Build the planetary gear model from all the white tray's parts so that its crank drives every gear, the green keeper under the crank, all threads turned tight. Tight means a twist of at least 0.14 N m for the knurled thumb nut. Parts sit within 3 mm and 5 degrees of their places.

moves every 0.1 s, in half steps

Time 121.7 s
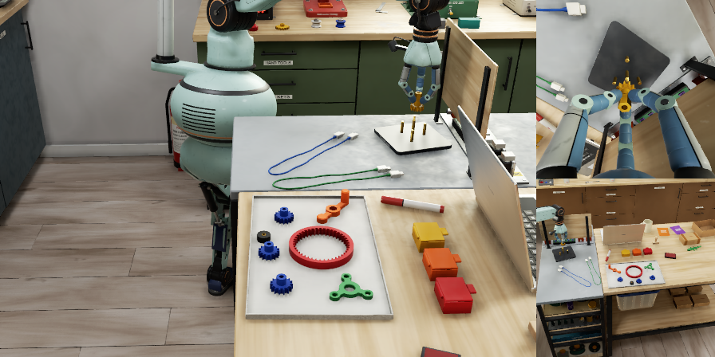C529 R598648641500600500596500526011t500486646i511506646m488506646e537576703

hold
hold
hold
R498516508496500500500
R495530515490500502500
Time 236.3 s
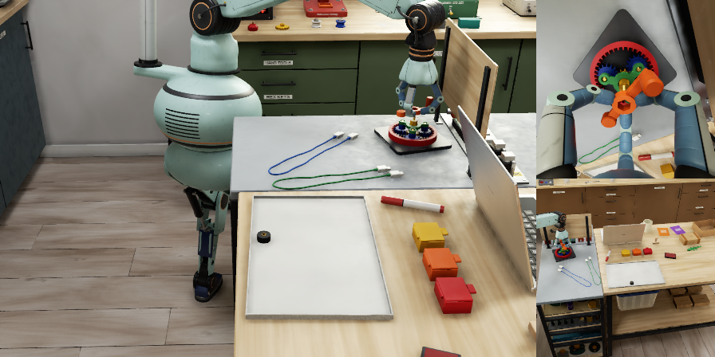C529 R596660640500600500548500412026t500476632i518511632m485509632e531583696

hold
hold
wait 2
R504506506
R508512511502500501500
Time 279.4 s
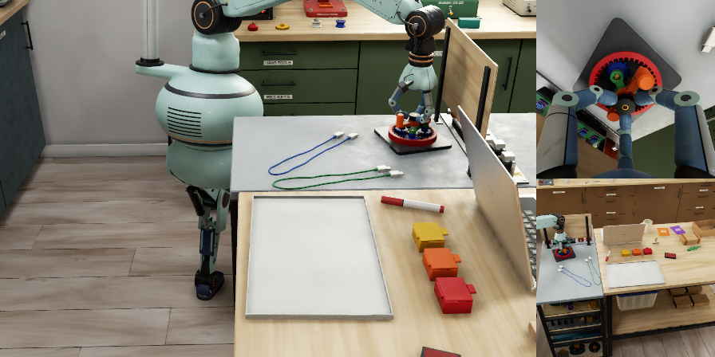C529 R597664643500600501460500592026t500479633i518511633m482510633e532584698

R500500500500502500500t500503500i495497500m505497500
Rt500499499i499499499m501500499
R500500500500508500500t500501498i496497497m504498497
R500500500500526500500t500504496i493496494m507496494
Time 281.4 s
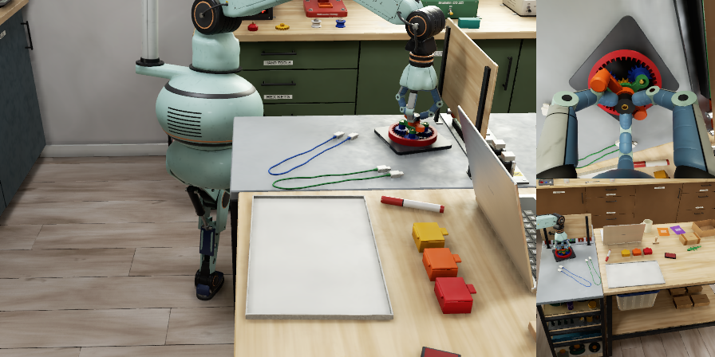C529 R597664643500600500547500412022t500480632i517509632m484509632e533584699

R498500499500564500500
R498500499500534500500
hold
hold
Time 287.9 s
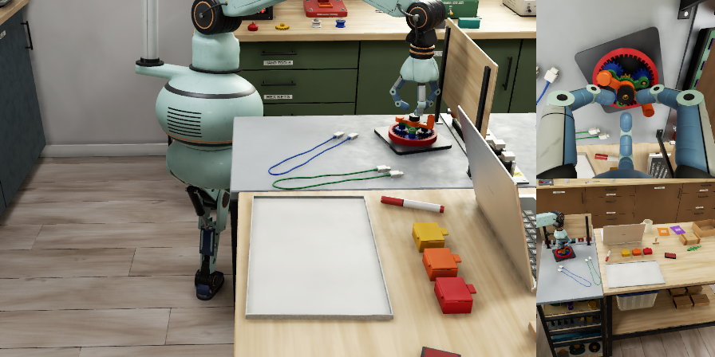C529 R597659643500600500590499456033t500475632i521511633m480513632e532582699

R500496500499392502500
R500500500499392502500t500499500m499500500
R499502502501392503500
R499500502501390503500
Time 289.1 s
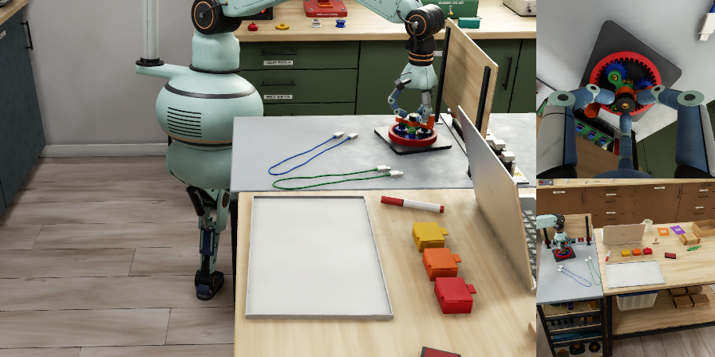C529 R597664643500600500473500596034t500475633i521512633m478512632e532583699

R500504500500472500500
hold
hold
Rt500503500i498499500m502499500
Rt500505500i496498500m504498500
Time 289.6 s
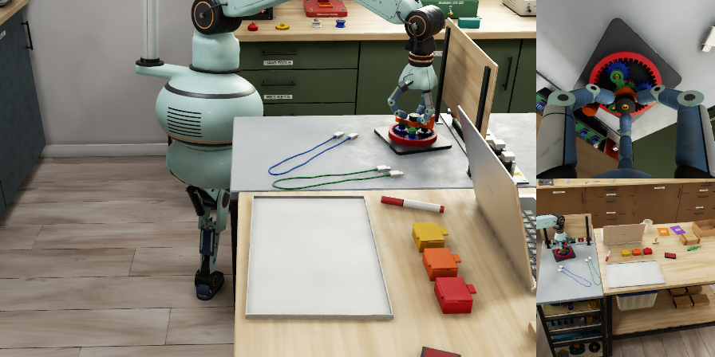C529 R597664643500600500461500592033t500475633i521512633m479512632e532583699

R500500500500502500500t500505500
Rt500504500i496497500m504498500
R500500500500504500500t500503500i496497500m504497500
R499500502500508500500t500498500i496497500m504497500
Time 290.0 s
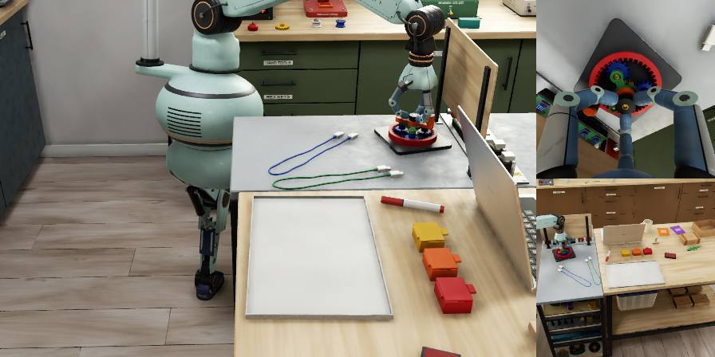C529 R597664643500600500463500593024t500480633i517510633m483510633e532583699

R499500502500526500500t500501498i498499498m502499498
R500500500500548500500t500504497i494498496m505497496
R501500498500576500500t500508496i491497494m508495494
R501500498500596500500
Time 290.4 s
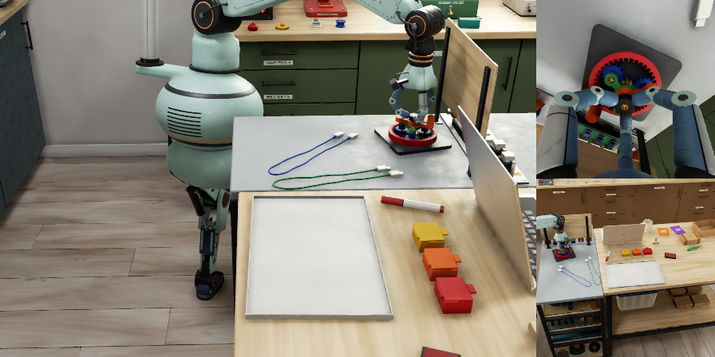C529 R597664643500600500497500600022t500481632i517509632m484510632e532583699

R503500499500606500500t500505497
R502500501500606500500
R501500498499608497500
R501500498499608497500
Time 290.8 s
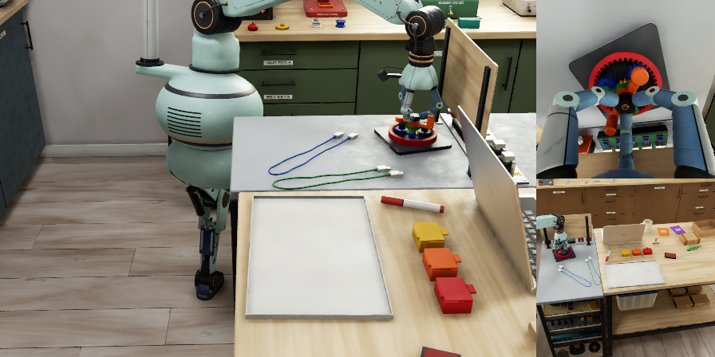C529 R597664643500600500569500572022t500481632i517509632m484510632e532583699

R501498498500608500500
R501500498500606500500
R499500497501606498500
R499500497501606498500
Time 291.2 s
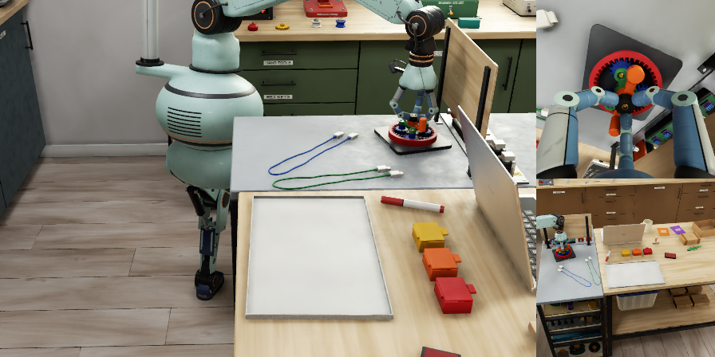C529 R597664643500600500600500500022t500481632i517508632m484510632e533583699

R499500497500608500500
R499500497500608500500i491497495m507493495
R497500496501608498500
R497500496501602498500
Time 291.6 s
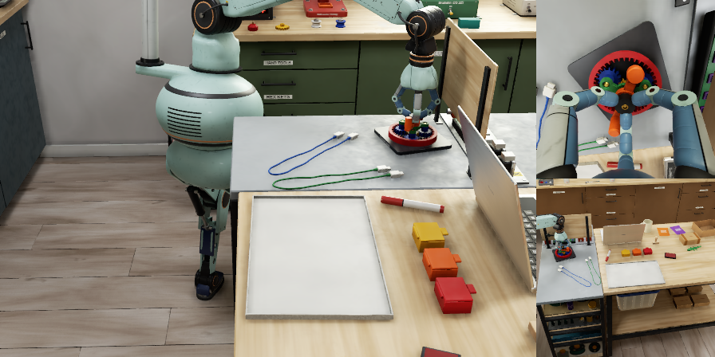C529 R597664643500600500569500427022t500481632i517508632m484510632e533584699

R497500496500586500500
R496500498500562500500
R496500498500534500500
hold
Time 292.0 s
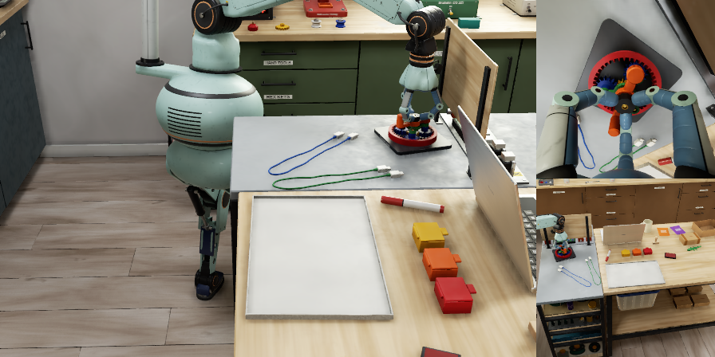C529 R597665643500600500527500404022t500480632i517508632m484510632e533584698

hold
hold
Rt500504498i491498495m506494495
R496498498500492500500t500502499i496499498m503497498
R496492498500470500500t500499500i501500500m499500500
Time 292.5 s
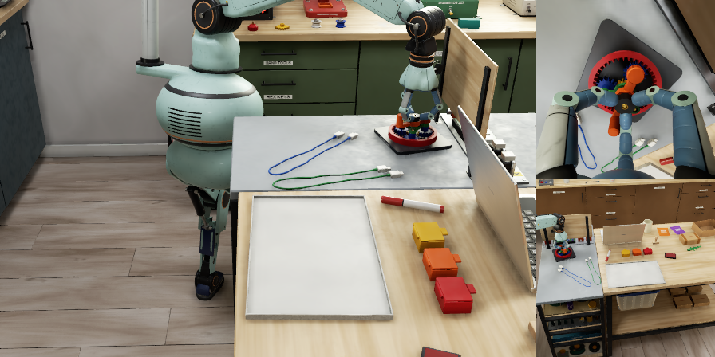C529 R597664643500600500528500404022t500480632i517508632m484510632e533584698

R498484499500444500500t500497500i502501500m498502500
R498474499500418500500t500496500i504502500m496503500
R498472499500398500500t500496500
R500482500500390500500i503503500m496502500
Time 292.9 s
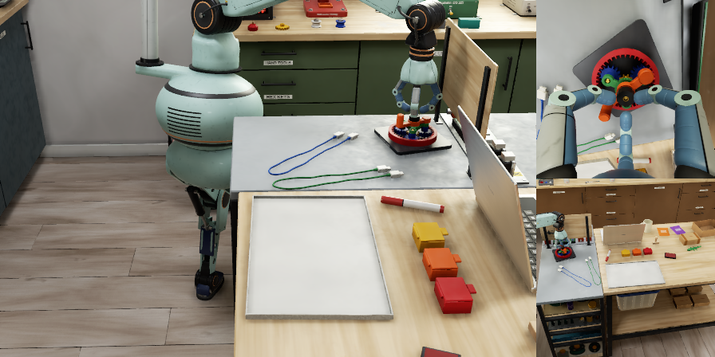C529 R597660642500600500576500435030t500476632i520510633m481512632e532582699

R502492501500388500500
R502498501499390502500
R500500500499390502500
R499500502499390502500
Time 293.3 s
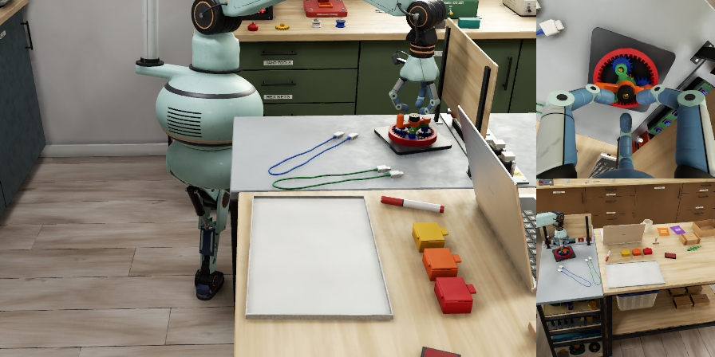C529 R597659643500600500599500513034t500475632i522512632m478513632e532582699

R499500502500390500500
R499500502502388501500
R500502500499388502500
R500510500499390502500
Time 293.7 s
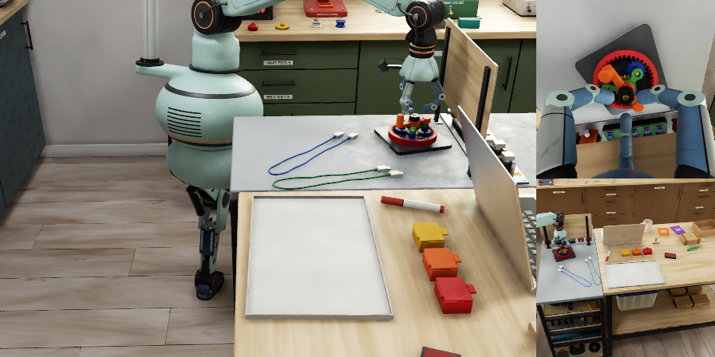C529 R597659643500600500565500576035t500475632i522512632m478513632e532582699

R499518502499390502500
R500522500500390500500
R500520500500396500500
R498514499500422500500
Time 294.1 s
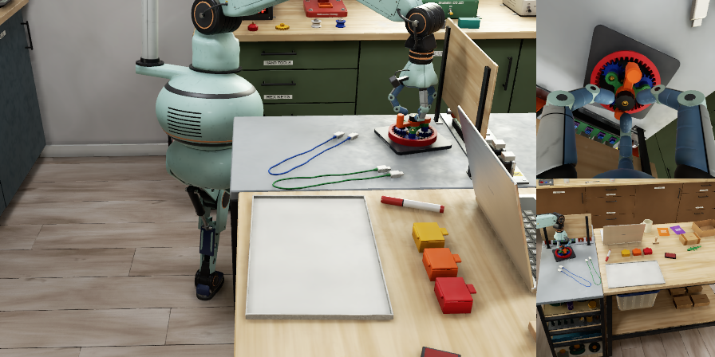C529 R597663643500600500479500598035t500475632i522512632m478513632e532583699

R500508500500454500500
R500504500500478500500
hold
hold
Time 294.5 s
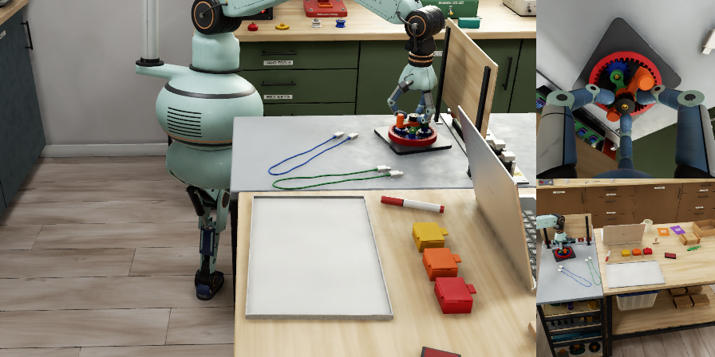C529 R597664643500600500458500591035t500475632i522512632m478513632e532583699

hold
Rt500506500i496498500m504497500
hold
R500500500500502500500i496498500
Rt500501500i496498500m504498500
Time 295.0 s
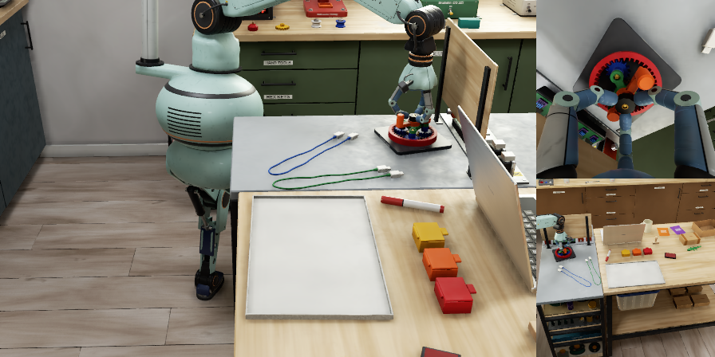C529 R597664643500600500459500591026t500479633i518510632m482510632e532583699

R500500500500502500500t500498500i496498500m504498500
R500500500500508500500i496498500m500501500
R500500500500526500500t500503498i496498497m504498497
R500500500500550500500t500508496i491495493m509495494
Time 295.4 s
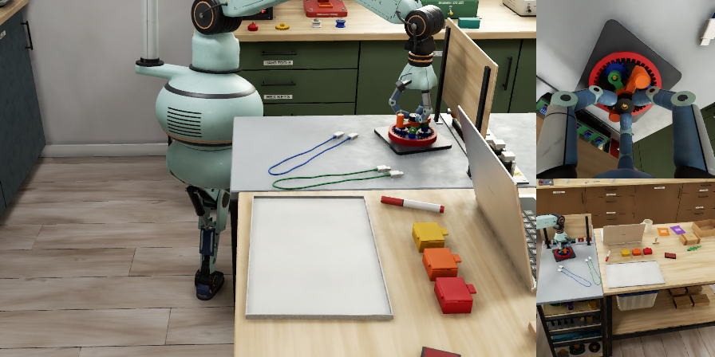C529 R597664643500600500472500596024t500479632i516509633m483511632e532583699

R502500501500578500500t500511494i487493490m513492491
R503500499500600500500t500505497i491496494m509494494
R503500499500608500500t500506497i490496494m510493494
R501500498500610500500t500507496i488495492m511492492
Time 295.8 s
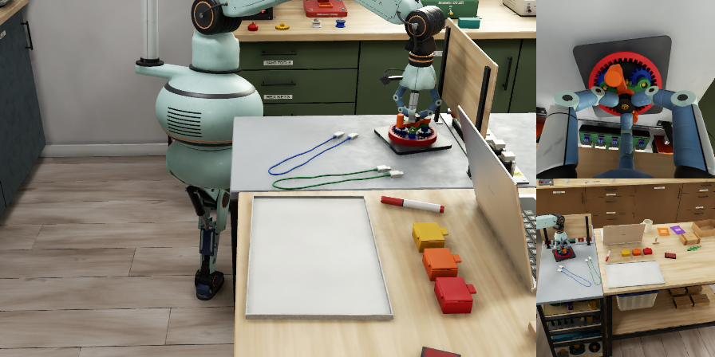C529 R597664643500600500535500594022t500481631i516508632m484511632e533584699

R501500498500612500500i487495491m512491491
R501500498498610499500
R502500496499610497500i487495492
R502500496501612498500
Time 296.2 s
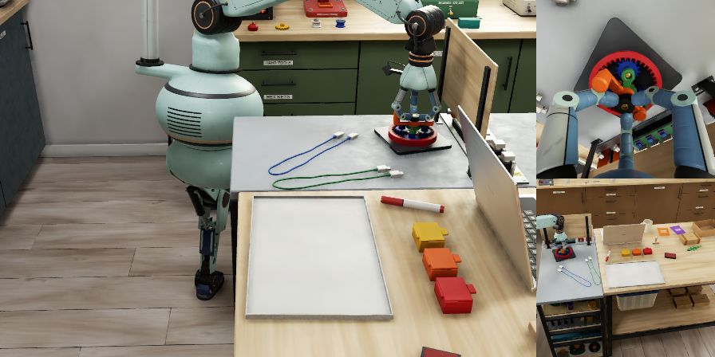C529 R597664643500600500596500527022t500481631i516508632m484511632e533583699

R500500496501612498500
R500500496500612500500
R498500495500612500500
R497500496501608498500
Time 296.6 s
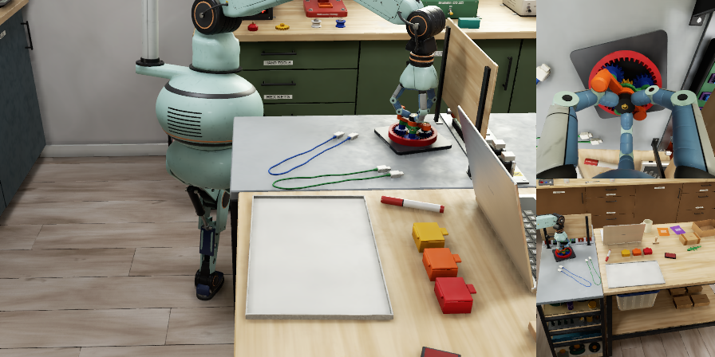C529 R597664643500600500589500455022t500481631i517507632m485511632e533584699

R497500496501592498500
R497500496500574500500t500508496i485498492m510490492
R498500499500560500500
R498500499498550499500t500508495i483499491m508488492
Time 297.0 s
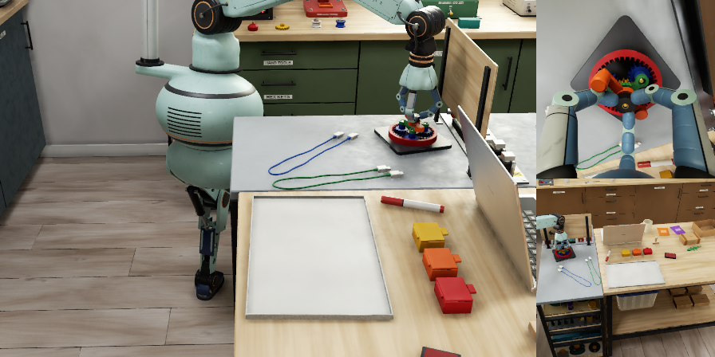C529 R597664643500600500546500411022t500480632i518506632m487513632e533584698

R498500499500540500500
R498500499500530500500m506486492
R499500497500518500500
Rt500509495i483500491m504483492
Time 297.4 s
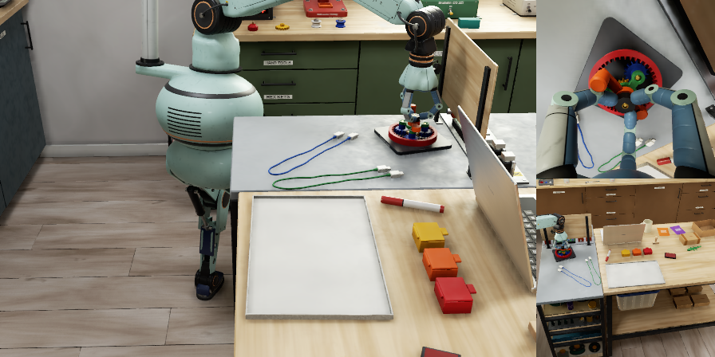C529 R597664643500600500530500405022t500480632i518506632m489515631e533584698

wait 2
Rt500505497i492499496m503492496
Rt500501500i500499500m501500500
Rt500498500i502501500m498501500
R500500500t500496500i503503500m496502500
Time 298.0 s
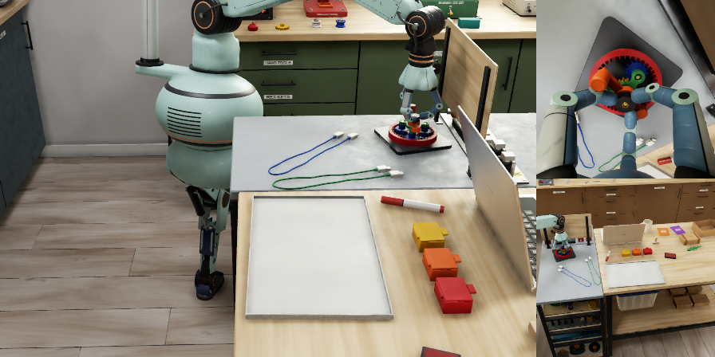C529 R597664642500600500529500404024t500479632i520505632m489515631e533584698

Rt500490500i507507500m488504501
Rt500490500i507508500m489502501
Rt500494500i504506500m491499501
Rt500500501m495498500
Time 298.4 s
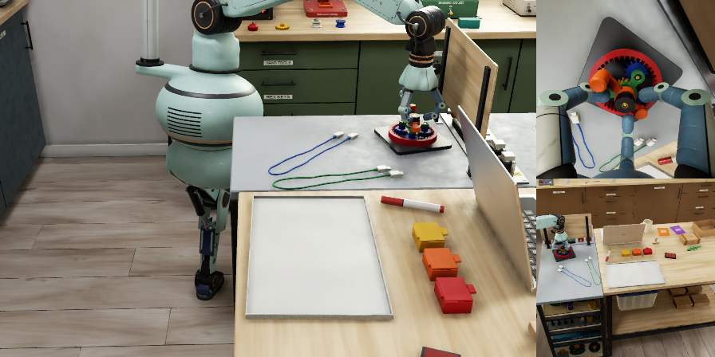C529 R597664642500600500529500404043t500469632i526513632m478517632e533584698

R500490500t500502500i499501500m497498500
R500472500t500502500
R500448500
R499424502
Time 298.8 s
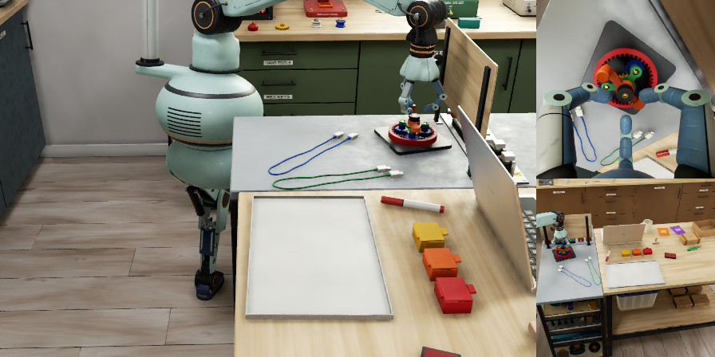C529 R597656642500600500529500404042t500471632i525514632m475515632e532582699

R496408503
R494402504
R490406506
R489422508
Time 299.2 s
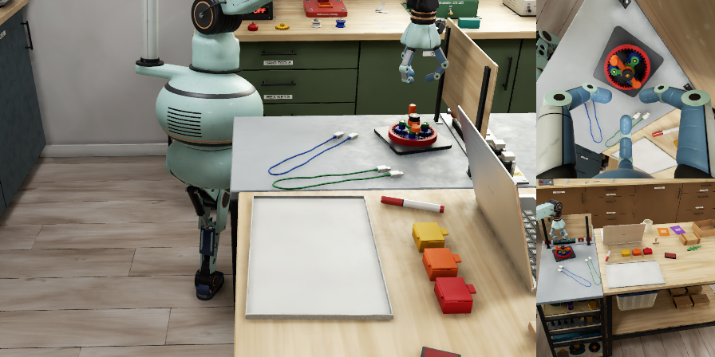C529 R595636643500600500529500404042t500471632i525514632m475515632e529577700

R492440507
R493460505
R496476504
hold
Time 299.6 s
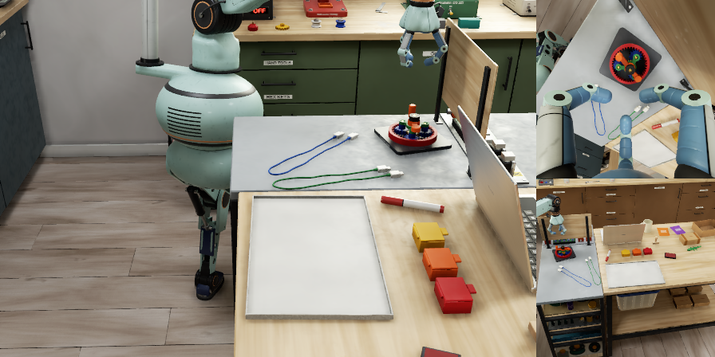C529 R594628645500600500529500404042t500471632i525514632m475515632e528575701

R500498500
hold
hold
hold
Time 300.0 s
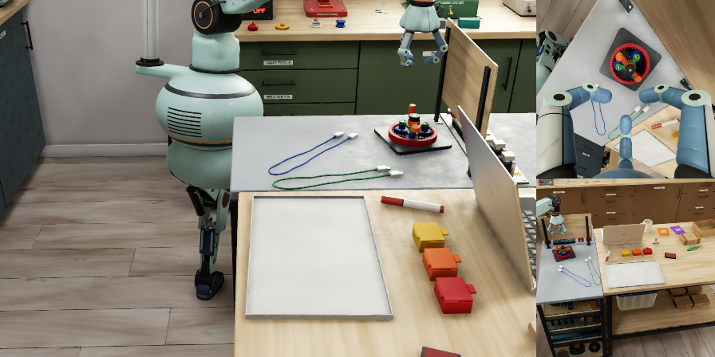C529 R594628645500600500529500404042t500471632i525514632m475515632e528575700

hold
hold
hold
hold
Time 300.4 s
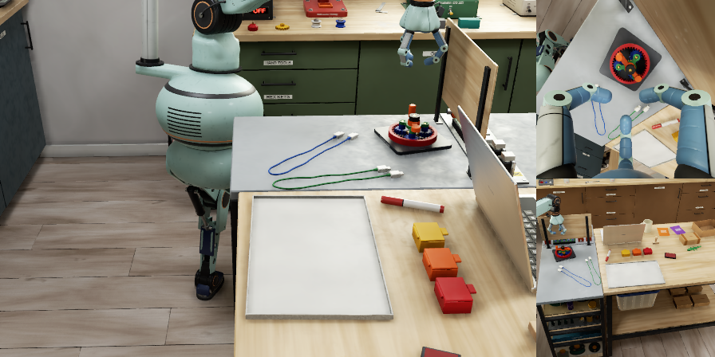C529 R594628645500600500529500404042t500471632i525514632m475515632e528575700

hold
hold
hold
hold
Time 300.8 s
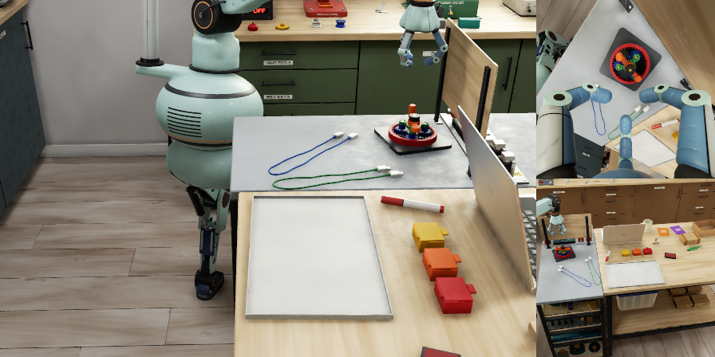C529 R594628645500600500529500404042t500471632i525514632m475515632e528575700

done
